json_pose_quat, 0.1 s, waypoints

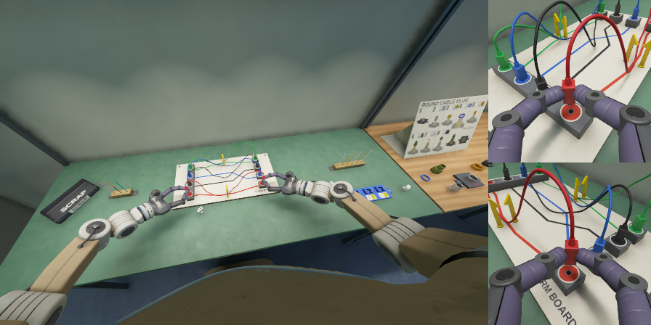R 468 -178 860, 60 72 -35, 77 -63 2, 6, tips 0 -10 146, 0 13 146. L 472 180 861, 61 -71 -36, -76 -65 0, 6, tips 0 11 145, 0 -12 146. Base. Camera 90 -13 1487, 61 -11 -78, -17 -99 0
{"right": {"position": [0.468, -0.178, 0.860], "rotation": [0.235, -0.741, -0.357, -0.518], "gripper": 0.006, "thumb": [0.000, -0.010, 0.146], "index": [0.000, 0.013, 0.146]}, "left": {"position": [0.472, 0.180, 0.861], "rotation": [0.237, 0.747, -0.346, 0.516], "gripper": 0.006, "thumb": [0.000, 0.011, 0.145], "index": [0.000, -0.012, 0.146]}, "base": [0.000, 0.000, 0.000]}

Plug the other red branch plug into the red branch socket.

{"right": {"position": [0.469, -0.177, 0.860], "rotation": [0.241, -0.738, -0.353, -0.522], "gripper": 0.000, "thumb": [0.000, 0.013, 0.133], "index": [0.000, -0.024, 0.123]}, "left": {"position": [0.472, 0.178, 0.860], "rotation": [0.245, 0.743, -0.341, 0.521], "gripper": 0.000, "thumb": [0.000, -0.012, 0.132], "index": [0.000, 0.023, 0.124]}}
